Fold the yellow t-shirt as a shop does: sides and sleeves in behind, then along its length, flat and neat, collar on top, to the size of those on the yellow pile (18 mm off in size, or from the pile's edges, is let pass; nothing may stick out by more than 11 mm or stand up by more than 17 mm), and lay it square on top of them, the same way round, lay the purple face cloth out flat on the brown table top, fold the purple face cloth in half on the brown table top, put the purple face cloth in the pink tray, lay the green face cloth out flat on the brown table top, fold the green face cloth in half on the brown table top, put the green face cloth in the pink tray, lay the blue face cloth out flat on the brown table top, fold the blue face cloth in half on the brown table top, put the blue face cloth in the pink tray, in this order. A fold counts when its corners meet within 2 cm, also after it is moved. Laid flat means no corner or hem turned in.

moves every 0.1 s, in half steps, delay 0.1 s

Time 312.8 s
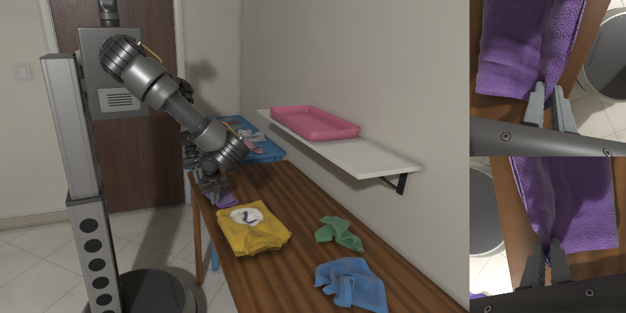C523 R485668534504598521590487542009e502582461 L462668581520598490410514458010e436571644

R519442506501500498500 L517444506
R519442506 L519444506e525460508
R521444507503500499500 L521444507501500498500e527456507
R523444508 L523444508e523458506
R524446510 L525446508e519462506
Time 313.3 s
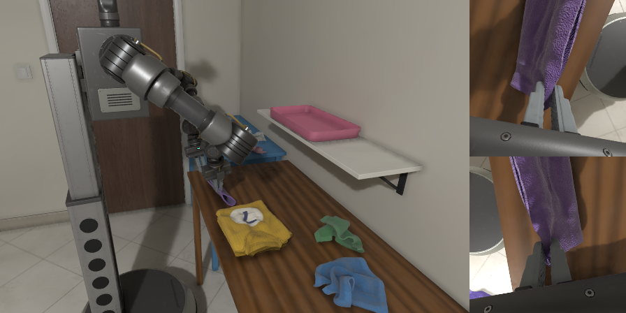C523 R489654535506597522589485542009e507576463 L467654582521597490410515458010e440562647

R525446513501500498500e534452520 L527446509500500500497e518460508
R526450511e537440521 L528448511501500498500e516458508
R528450511e538432519 L530450512
R530452512e532436517 L530454512
R528456511503500499500e523450512 L528456509
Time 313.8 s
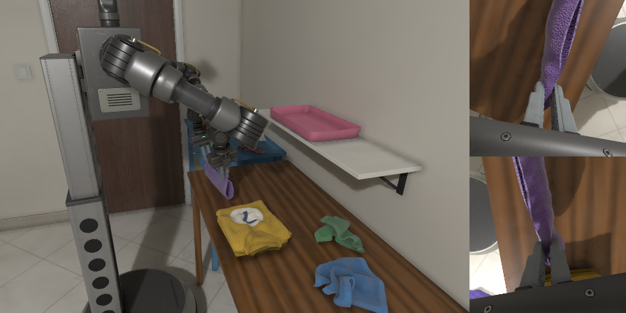C523 R495641538507597523589484542009e515563466 L473641585522597490411516458010e445552649

R522466509 L523466508
R517478506 L517476506501500498500
R509488503
hold
L499500502
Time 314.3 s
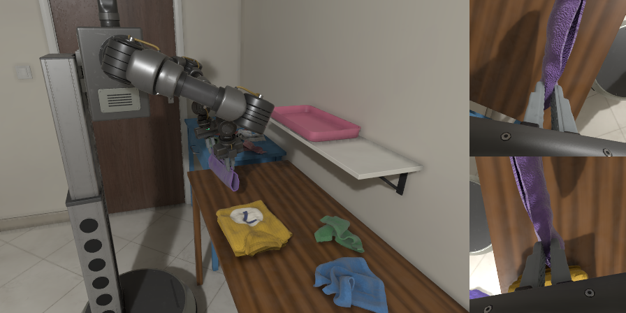C523 R501633540507597524589483542009e519555468 L479633587523597491411517458010e447546650

hold
hold
hold
hold
hold
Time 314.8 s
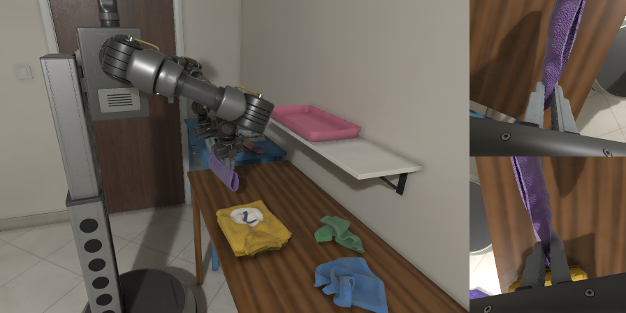C523 R501633540507597524589483542009e519555468 L479633587523597491411517458010e447546650

hold
hold
hold
hold
hold
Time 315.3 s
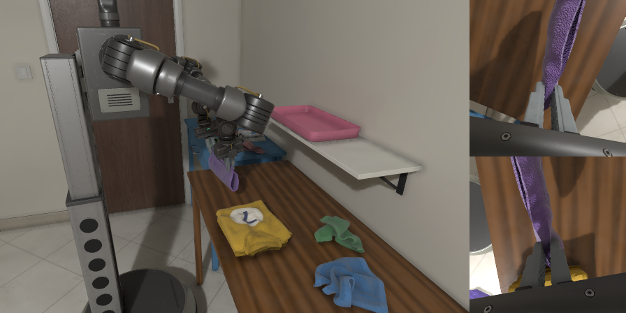C523 R501633540507597524589483542009e519555468 L479633587523597491411517458010e447546650

hold
hold
hold
R502492501 L503492499
R504484501e509476505 L504484499
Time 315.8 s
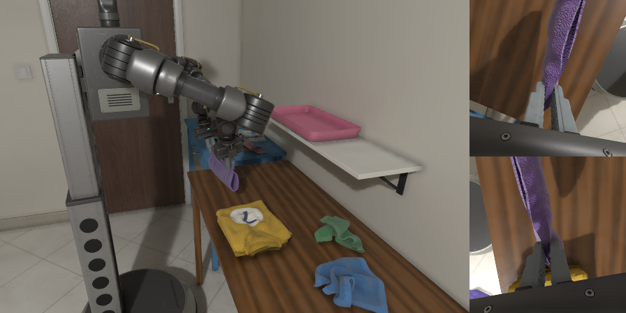C523 R501633540507597524589483542009e519555468 L479633587523597491411517458010e447546650

R506472502501502498500e516456509 L508472501499502497500
R510464501 L509464503
R512452502501500496500 L513452504501502496500
R516444503503500497500e515448501 L517444506501502496500
R520436503503502497500e518428504 L522434503501502496500
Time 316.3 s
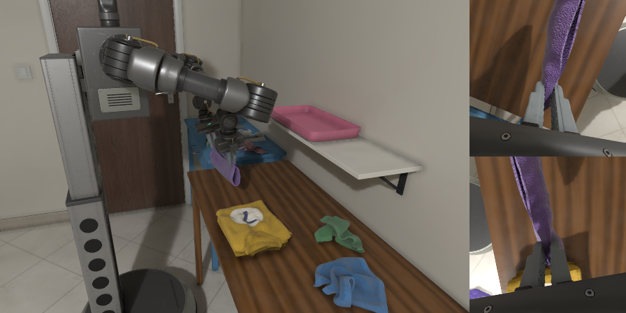C523 R502626540509596525589481541009e521547469 L481626588525596490411519459010e448541651

R527430503503502497500e516422501 L526430504499502496500
R528424505504502495500e515414501 L530426506500502494500
R530424506504502495500e509420499 L532424506500502494500
R532422504504502495500e508424490 L536422506502502494500
R535422503504502495500e505438485 L539422504502502494500
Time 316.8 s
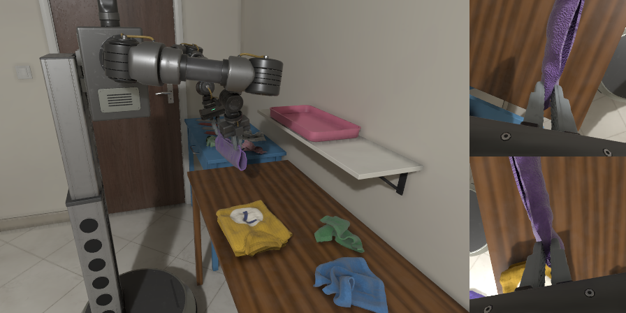C523 R509608541513595528589477539009e525528469 L487609589529595490411523461010e449527652

R539422503504500495500e503444486 L543422504502502494500e506430494
R541424503504500495500e499434485 L545424504500502494500e502420494
R543426504504502495500e497424484 L546424507500502494500e497426495
R541426503504502495500e494432485 L546426507500502494500e499442491
R543428504504502495500e493448483 L547428505503502492500e501452490
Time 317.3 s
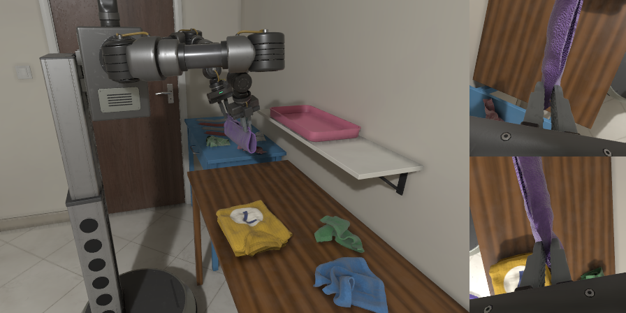C523 R519589542517594531588472538009e525511465 L498589590534594490412528463010e450510651

R545430504504502495500 L549430506503504492500e499454491
R549430504504502495500 L553430505500504494500
R551430504504502493500 L555430506500502494500
R551432504504502493500 L555432506501502492500
R551434504504502493500 L555434506503502492500
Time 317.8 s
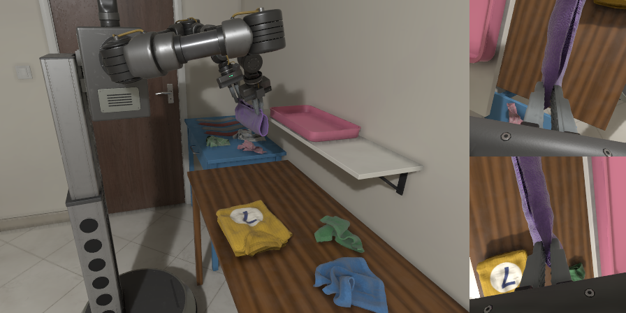C523 R530572543522592533587466535009e524500461 L511572592539592490412533465010e450499648

R554434503504502493500 L557434506501502492500
R554434501505502491500 L559434505501502490500
R554436501506502489500 L560434503503504486500
R556436502507504485500 L562436504505504485500
R561440501507504485500e490470492 L566440505505504485500
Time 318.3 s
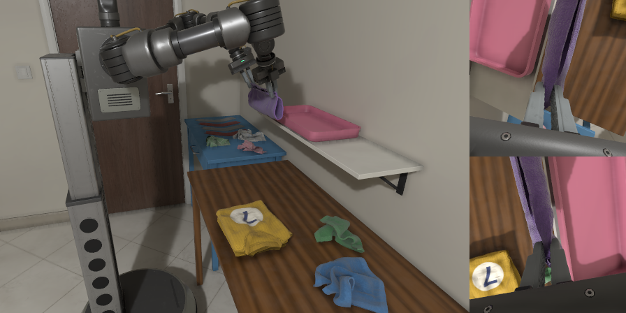C523 R543555544528589537585459532009e522493458 L525555593546588490415541468010e452491643

R565446502508502484500 L570448504505504485500
R573464503508502484500 L578462507504502482500
R578480507508502484500 L583480509504502480500
R583494509506504483500 L589494513506502481500
R584500513506502483500 L588500515506502483500
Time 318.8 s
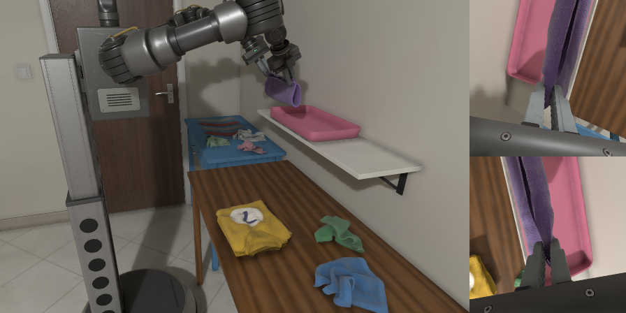C523 R560544545540582541580447528009e520489457 L543544594557582492420553472010e455488637

R582504514506502483500 L583504515505500485497
R577504515505502485500 L579506516505500485500
R570504513504502487500 L571506513505502485500
R561506512504502487500 L563506515504500487500
R553506513504500489500 L553508513503500491500
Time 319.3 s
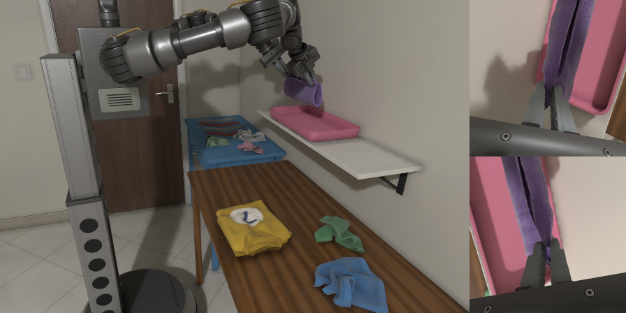C523 R580545548551574544573436524009e522494461 L564544598567574494427564476009e462494629

R542506512503500492500 L545508511503500492500
R534506507502500494500 L533506509502500494500
R522504505502502494500 L522506505502500494500
R509500503 L509502503
hold
